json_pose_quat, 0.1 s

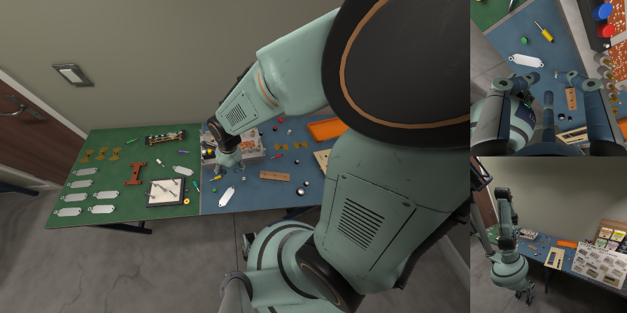R 306 203 152, -1 -1 -100, 56 -83 0, 33, tips 0 -25 146, 21 13 147, -21 12 147. Base. Head -5 60. Camera 35 205 713, 50 -4 -87, -9 -100 0
{"arm": {"position": [0.306, 0.203, 0.152], "rotation": [0.001, 0.956, 0.292, -0.007], "gripper": 0.033, "thumb": [0.000, -0.025, 0.146], "index": [0.021, 0.013, 0.147], "middle": [-0.021, 0.012, 0.147]}, "base": [0.000, 0.000, 0.000], "head": [-0.087, 1.049]}

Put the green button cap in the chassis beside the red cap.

{"arm": {"position": [0.303, 0.207, 0.148], "middle": [-0.022, 0.012, 0.146]}, "head": [-0.090, 1.046]}
